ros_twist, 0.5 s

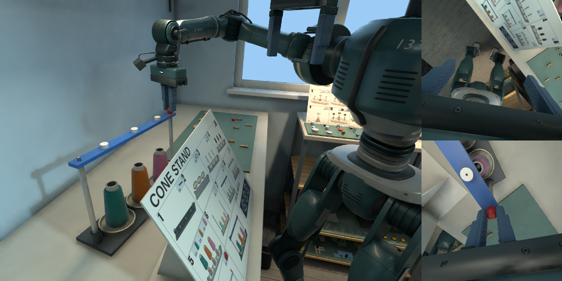R 503 -340 1072, 0 -2 -100, 43 -90 2, 16. L 352 -9 1257, 0 0 -100, 0 -100 0, 110. Base. Camera 689 363 1295, -38 -82 -42, -91 41 3

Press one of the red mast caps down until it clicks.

right_twist: {linear: {x: 0.000, y: -0.001, z: 0.003}, angular: {x: 0.00, y: 0.00, z: 0.00}}
right_gripper: {position: 0.000}
left_twist: {linear: {x: 0.000, y: 0.000, z: 0.000}, angular: {x: 0.00, y: 0.00, z: 0.00}}
left_gripper: {position: 0.110}
cmd_vel: {linear: {x: 0.000, y: 0.000}, angular: {z: 0.000}}
